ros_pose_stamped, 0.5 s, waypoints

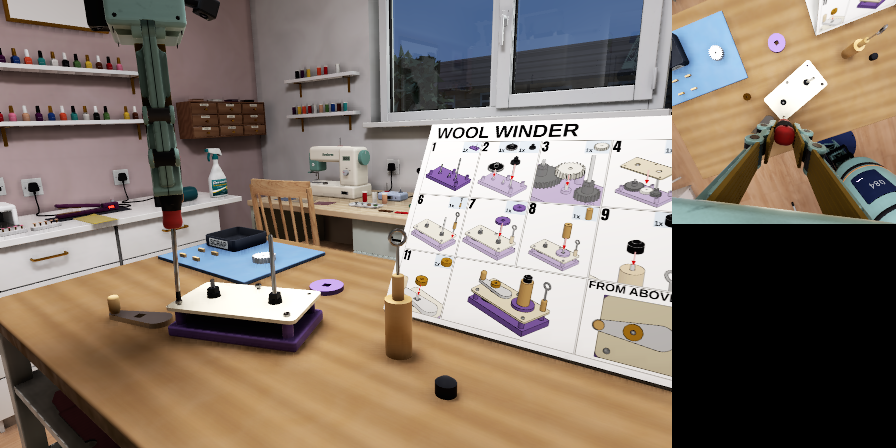R 577 167 220, 0 1 -100, -61 -79 -1, 31. Base. Camera 208 -296 270, 84 49 -22, 50 -87 -4
pose: {position: {x: 0.5774, y: 0.1674, z: 0.2196}, orientation: {x: -0.947, y: 0.322, z: 0.000, w: 0.003}}
gripper: {position: 0.0306}
base: {forward: 0.0000, left: 0.0000, turn_left: 0.000}

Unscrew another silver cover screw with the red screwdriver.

pose: {position: {x: 0.5779, y: 0.1702, z: 0.2176}, orientation: {x: -0.996, y: -0.085, z: 0.001, w: 0.002}}
gripper: {position: 0.0003}
base: {forward: -0.0001, left: 0.0001, turn_left: 0.000}
